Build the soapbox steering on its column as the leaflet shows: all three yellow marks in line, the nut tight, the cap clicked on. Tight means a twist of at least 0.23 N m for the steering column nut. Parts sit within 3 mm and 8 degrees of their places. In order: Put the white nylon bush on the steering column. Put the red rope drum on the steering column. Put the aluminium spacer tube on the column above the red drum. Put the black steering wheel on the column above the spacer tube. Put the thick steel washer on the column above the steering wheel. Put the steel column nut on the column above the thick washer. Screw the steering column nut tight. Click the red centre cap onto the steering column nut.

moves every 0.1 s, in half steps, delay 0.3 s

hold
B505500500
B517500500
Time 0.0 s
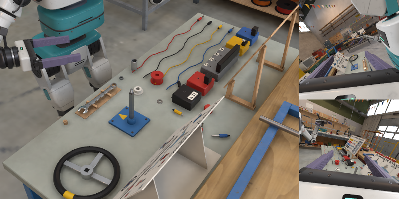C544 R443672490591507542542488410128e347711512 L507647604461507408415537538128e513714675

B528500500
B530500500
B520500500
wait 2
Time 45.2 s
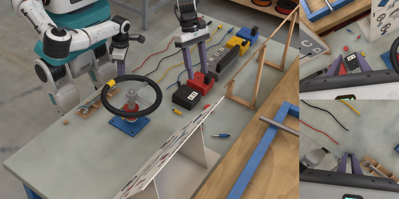C544 R477750547500600500488500401016e430668490 L553714511524591466418500443056e538671607

R503406480500484502500
R505406470500482502500
R509414454500482502500
R514426438500480500500
R516440422500482500500
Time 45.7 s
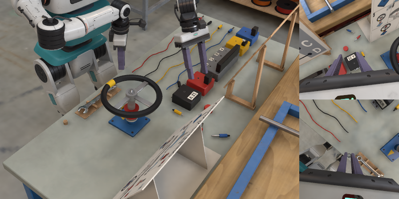C544 R478730543500600500500500400016e427659488 L553714511524591465418500443056e538671607

R519452413498484500500
R519458411498482500500
R519460411500482500500
R521460409500484500500
R521462407498484500500
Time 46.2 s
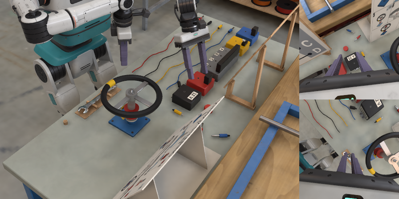C544 R482711521500600500519500402016e417650484 L553714511524591465418500443056e538671607

R521464407498482500500
R521472407498482500500
R519494411498480500500
R517518416498480500500
R512530442498486500500
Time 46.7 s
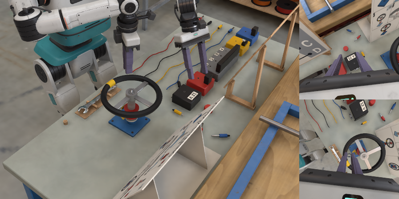C544 R487701498500600501533501406016e415648483 L553714511524591466418500443056e538671607

R507528468498492498500
R504516488498496498500
hold
R500502500
hold
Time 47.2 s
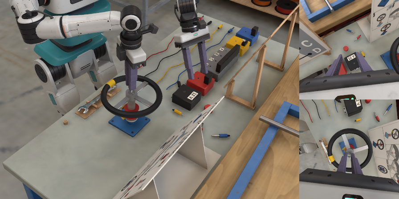C544 R490706482500600501545501411016e416651484 L553714511524591466418500443056e538671607

R500502500
R502506500
R502510500
R502510500
R500508500
hold
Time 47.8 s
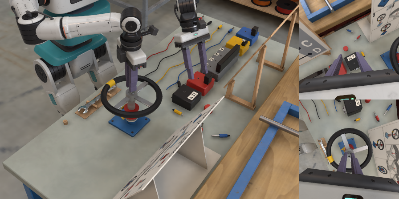C544 R491708482500600500545501411016e416651484 L553714511524591466418500443056e538671607

hold
R500502500500544500500e500494500
R500502500500590502500
R500502500500606502500
R500502500500606500500
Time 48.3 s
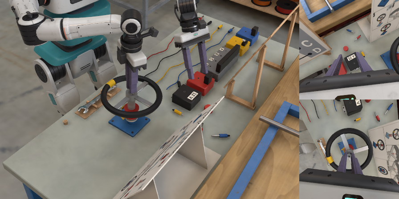C544 R491709482500600500541500409016e416652484 L553714511524591466418500443056e538671607

R500502500500606500500
R500502500500606502500
R500502500500606502500
R500502500500606502500e498492502
R500502500500608502500
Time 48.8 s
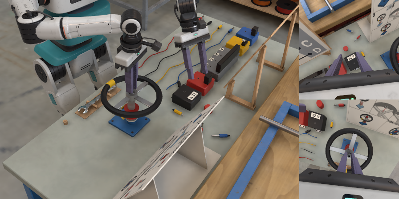C544 R491709481500600501445500416016e416651484 L553714511524591466418500443056e538671607

R500502500500608502500
R500502500500606502500
R500502500500606502500
R500502500500606502500
R502504500500606502500
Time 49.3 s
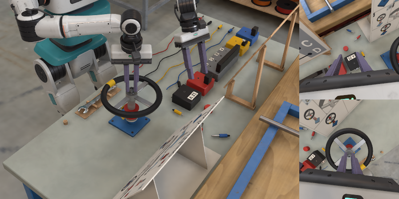C544 R491709481500600501400500504016e416649484 L553714511524591466418500443056e538671607

R502504500500608502500
R502504500500600502515
R502504500500560500510
R502502500500520500500
hold
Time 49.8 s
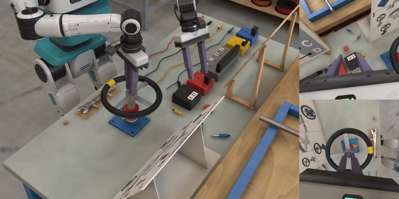C544 R491709481500600500451500587016e416648484 L553714511524591465418500443056e538671607

hold
hold
R500500500
hold
hold
R500500500500456500500e500492502
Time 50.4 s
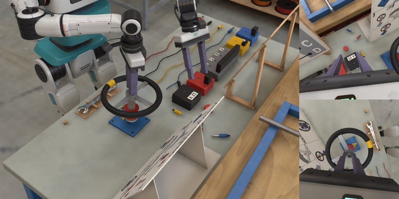C544 R491709482500600500467500594026e416648484 L553714511524591466418500443056e538671607

R500500500500412500500
R500498500500396500500
R500502500500394500500
R500500500500396500500
R500500500500396500500
R500500500500394500500
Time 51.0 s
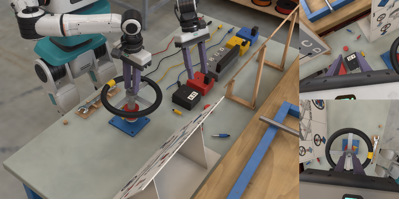C544 R491709482500600500417500556026e416647484 L553714511524591466418500443056e538671607

R500500500500394500500
R500500500500396500500
R500500500500396498500
R500500500500396498500
R500500500500396500500
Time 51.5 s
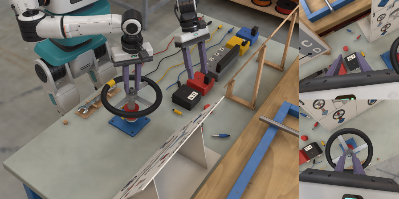C544 R491709481499600500413499451026e416650484 L553714511524591466418500443056e538671607

R500500500500394500500
R500500500500394500500
R500500500500396500500
R500500500500396500500
R500500500500396500500
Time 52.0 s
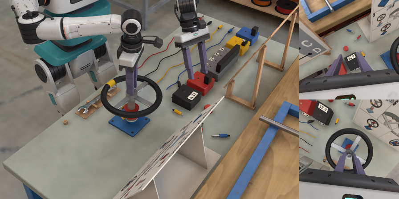C544 R491709482500600500485500401026e416651484 L553714511524591466418500443056e538671607

R500500500500396500500
R500500500500396500500
R500500500500394500500e500496500
R500500500500394500500
R500500500500396500500
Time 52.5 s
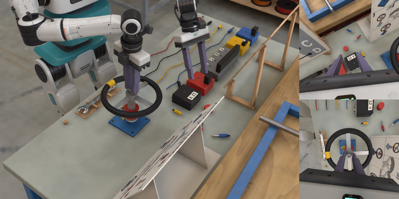C544 R491709482500600500575500434026e416652483 L553714511524591466418500443056e538671607

R500500500500396500500
R500500500500396500500
R500500500500396500500
R500500500500402500500
R500500500500440502500
